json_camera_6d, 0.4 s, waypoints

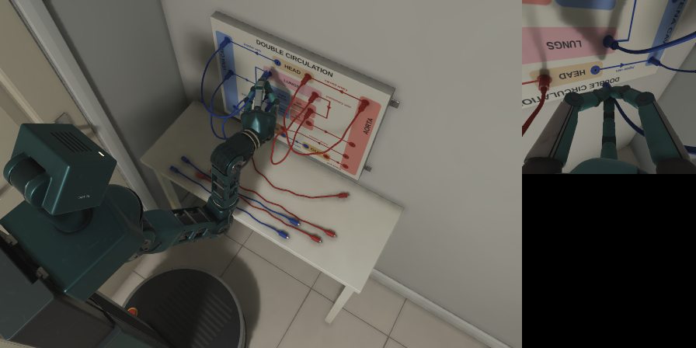R 5 -241 1095, 11 -95 30, -91 -22 -36, 3, tips 0 -7 152, 9 5 153, -11 6 153. Base. Camera 1262, -2 -50 -87
{"arm": {"position": [0.005, -0.241, 1.095], "rotation": [-0.406, 0.232, 0.884, -0.907, -0.219, -0.359], "gripper": 0.003, "thumb": [0.000, -0.007, 0.152], "index": [0.009, 0.005, 0.153], "middle": [-0.011, 0.006, 0.153]}, "base": [0.000, 0.000, 0.000]}

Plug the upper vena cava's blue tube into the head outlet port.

{"arm": {"position": [0.014, -0.252, 1.103], "rotation": [-0.407, 0.231, 0.884, -0.906, -0.221, -0.360], "gripper": 0.000, "thumb": [0.000, -0.003, 0.150], "index": [0.001, 0.001, 0.148], "middle": [-0.003, 0.002, 0.149]}, "base": [0.000, 0.000, 0.000]}
